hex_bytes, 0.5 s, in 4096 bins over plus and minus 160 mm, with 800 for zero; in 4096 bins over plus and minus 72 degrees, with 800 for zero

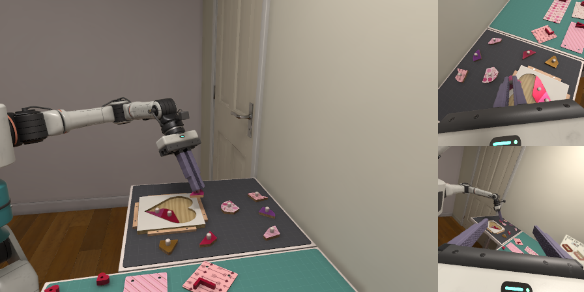R -467 116 333, 73 7 68, 67 -27 -69, 128. L -52 350 766, 43 81 -40, -67 0 -74, 10. Base. Camera 435, 1 28 96, 100 -3 0

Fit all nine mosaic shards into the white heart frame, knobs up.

80080080080080080000083D90A8426A07F79E5FF4800800800
